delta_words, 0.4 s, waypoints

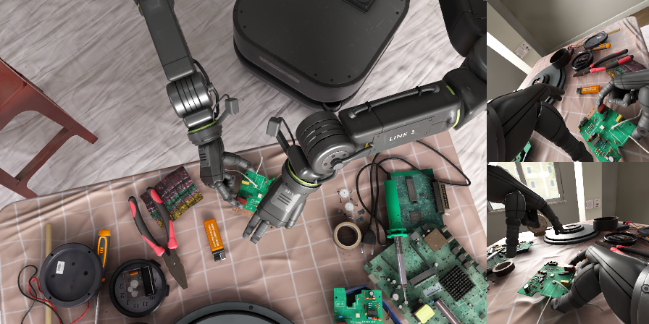R -1 895 178, 71 62 -34, -35 -11 -93, 41, tips 11 3 105, 12 75 105, 6 38 52, -8 36 47, -18 35 43. L 39 832 129, -5 100 5, 55 -1 83, 81, tips 13 18 100, 19 -102 98, 3 -98 104, -9 -36 47, -18 -36 43. Camera 925, -1 97 25, 100 1 0

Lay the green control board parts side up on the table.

R right 1 down 19 away 2 tipaway 1 tipright 2 close 15t500512500i501488500m500500500r500499500l500500500 L left 3 up 10 near 15 cw 7t500500500i500500500m500500500r500500500l500500500
